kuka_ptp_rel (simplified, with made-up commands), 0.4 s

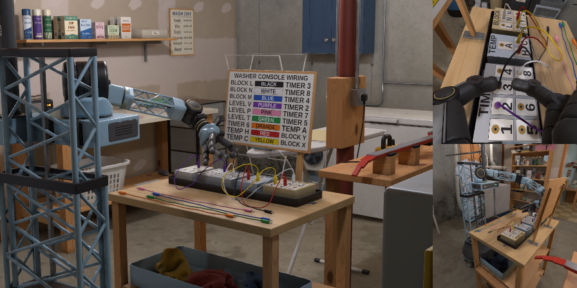R joints -48 95 -76 80 -142 -63 -7, 778 -91 125, -15 -78 -60, -99 13 8, 21, tips 0 -23 158, 30 124 157, 0 21 160, -30 122 160. Torso joints 680. Base. Camera -1437 -1426 607, 83 53 -16, 53 -85 -1

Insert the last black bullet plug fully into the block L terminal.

PTP_REL {A1 -1.28, A2 -4.88, A3 0.38, A4 12.61, A5 1.39, A6 7.46, A7 -8.28}
GRIP(19.6)
SET_ring({ring_x 0.0, ring_y -0.6, ring_z 0.6})
